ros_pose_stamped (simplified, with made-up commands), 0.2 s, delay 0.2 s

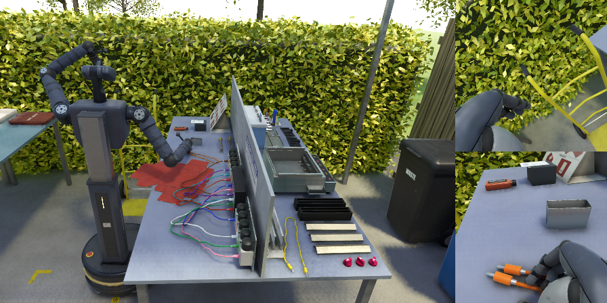R 427 -423 15, 30 55 -78, 88 -47 0, 10, tips 15 29 125, 15 65 125, 6 43 74, -10 40 66, -22 39 60. L 530 143 588, 0 0 -100, -100 0 0, 96, tips 15 12 123, 21 -106 124, 4 -106 125, -13 -107 122, -28 -104 102. Base. Camera -1681 -631 1081, 89 -7 -45, -6 -100 4
right_pose: {position: {x: 0.4269, y: -0.4232, z: 0.0151}, orientation: {x: -0.811, y: -0.484, z: -0.282, w: 0.168}}
right_gripper: {position: 0.0102}
right_thumb: {thumb_x: 0.0148, thumb_y: 0.0291, thumb_z: 0.1246}
right_index: {index_x: 0.0152, index_y: 0.0653, index_z: 0.1254}
right_middle: {middle_x: 0.0064, middle_y: 0.0434, middle_z: 0.0742}
right_ring: {ring_x: -0.0100, ring_y: 0.0398, ring_z: 0.0660}
right_little: {little_x: -0.0216, little_y: 0.0391, little_z: 0.0598}
left_pose: {position: {x: 0.5304, y: 0.1430, z: 0.5885}, orientation: {x: 0.707, y: -0.707, z: 0.000, w: 0.001}}
left_gripper: {position: 0.0960}
left_thumb: {thumb_x: 0.0151, thumb_y: 0.0120, thumb_z: 0.1231}
left_index: {index_x: 0.0211, index_y: -0.1057, index_z: 0.1242}
left_middle: {middle_x: 0.0040, middle_y: -0.1062, middle_z: 0.1253}
left_ring: {ring_x: -0.0125, ring_y: -0.1069, ring_z: 0.1215}
left_little: {little_x: -0.0281, little_y: -0.1044, little_z: 0.1022}
base: {forward: 0.0000, left: 0.0000, turn_left: 0.000}

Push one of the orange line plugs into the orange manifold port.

right_pose: {position: {x: 0.4089, y: -0.4139, z: 0.0224}, orientation: {x: -0.811, y: -0.484, z: -0.282, w: 0.168}}
right_gripper: {position: 0.0099}
right_thumb: {thumb_x: 0.0149, thumb_y: 0.0291, thumb_z: 0.1246}
right_index: {index_x: 0.0150, index_y: 0.0651, index_z: 0.1254}
right_middle: {middle_x: 0.0064, middle_y: 0.0435, middle_z: 0.0744}
right_little: {little_x: -0.0210, little_y: 0.0391, little_z: 0.0591}
left_pose: {position: {x: 0.5300, y: 0.1428, z: 0.5887}, orientation: {x: 0.707, y: -0.707, z: 0.000, w: 0.000}}
base: {forward: 0.0001, left: 0.0000, turn_left: 0.000}
